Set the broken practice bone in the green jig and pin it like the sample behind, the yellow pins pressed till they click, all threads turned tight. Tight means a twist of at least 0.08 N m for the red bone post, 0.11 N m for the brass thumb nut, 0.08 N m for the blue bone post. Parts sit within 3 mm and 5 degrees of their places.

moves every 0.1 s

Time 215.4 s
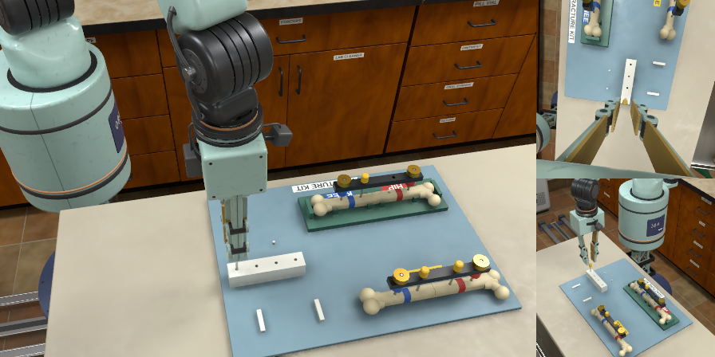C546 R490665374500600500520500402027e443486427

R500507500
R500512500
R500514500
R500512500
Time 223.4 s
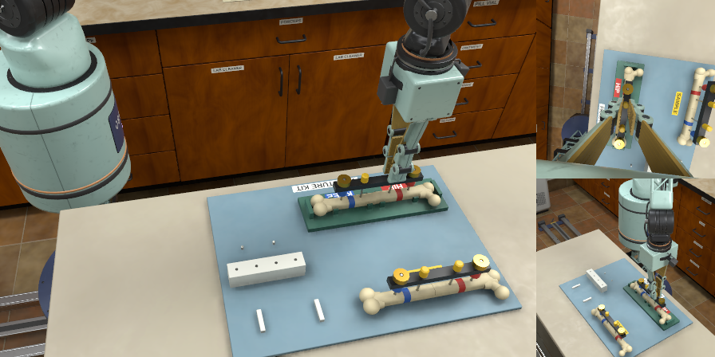C546 R564668419501600502520502402012e484502452

R499508501
hold
hold
R500504500500500501511
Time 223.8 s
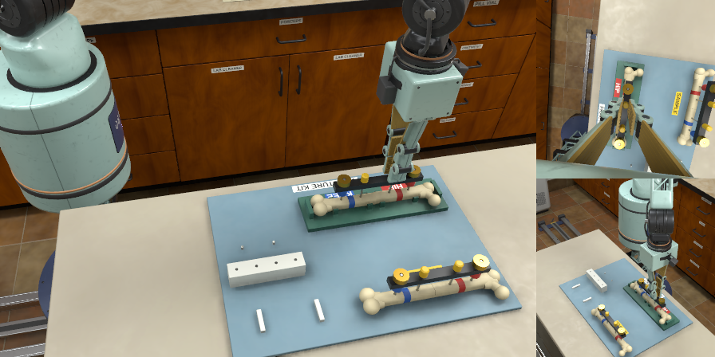C546 R564668419501600502520502402012e484502452

R500500500
R500499500
hold
hold
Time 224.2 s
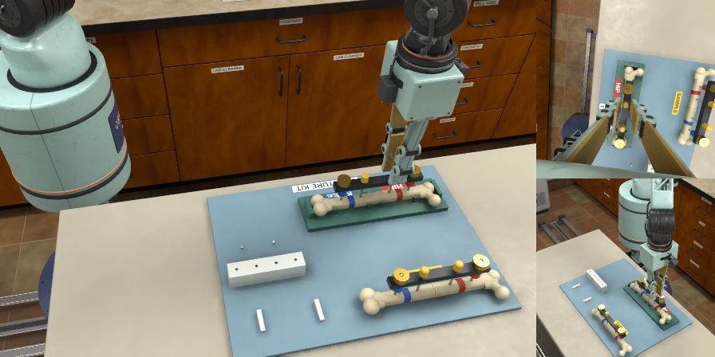C546 R564667419500600502520502402024e485502452

R500500500
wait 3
R500497500
R500492500500500500523
R500484500
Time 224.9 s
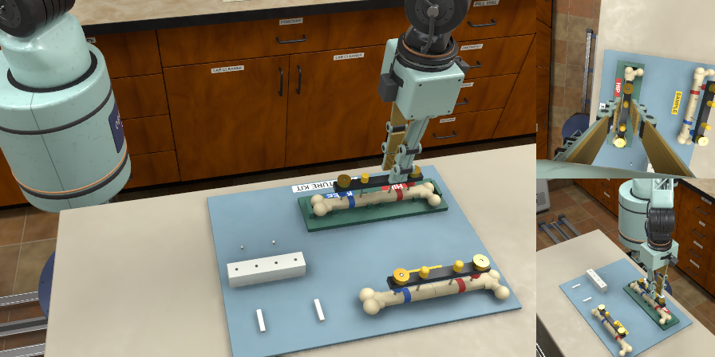C546 R564666419500600502520502402024e484502452

R500476500500500500540
R500468500500500500540
R500464500500500500528
R500465500
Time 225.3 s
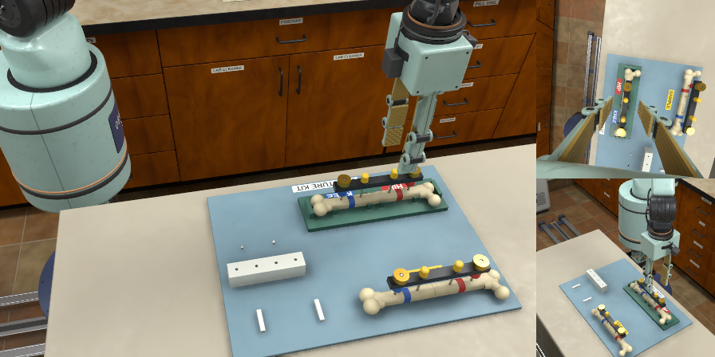C546 R564653419501600502520501402070e478496455

R500469500
R501478500
R500486500
R500495500
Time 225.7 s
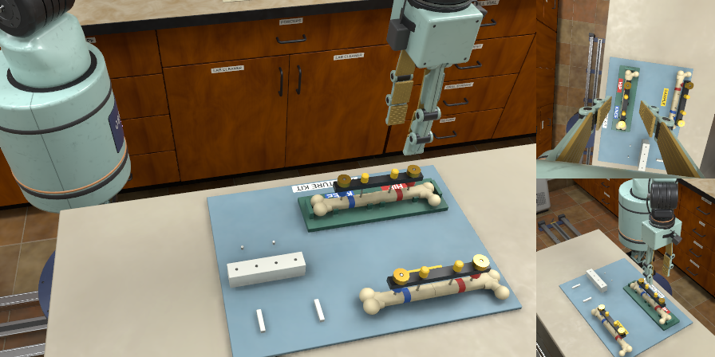C546 R564643419501600502520501402070e474492457

hold
R500500500
hold
hold
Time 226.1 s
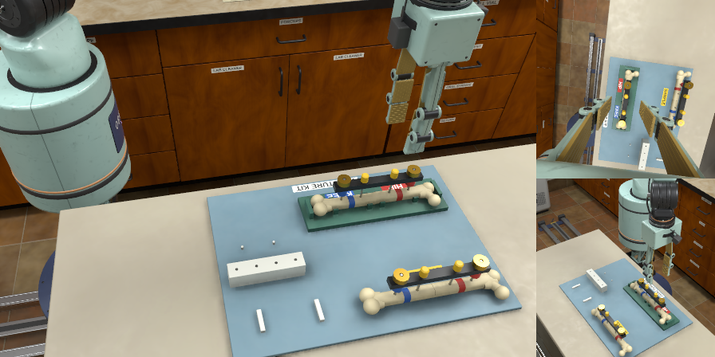C546 R564643419501600502520502402070e474492457

hold
hold
hold
hold
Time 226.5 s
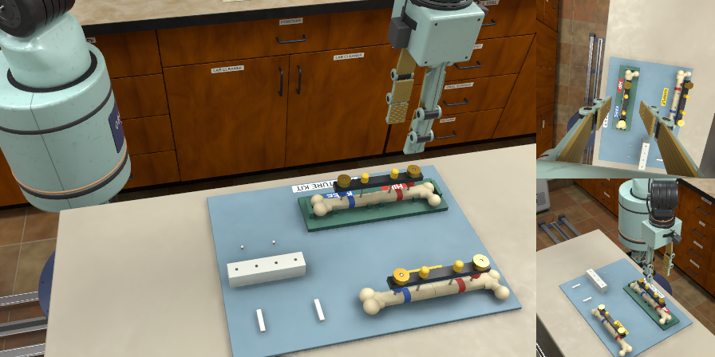C546 R564642419501600502520502402070e474492457

done
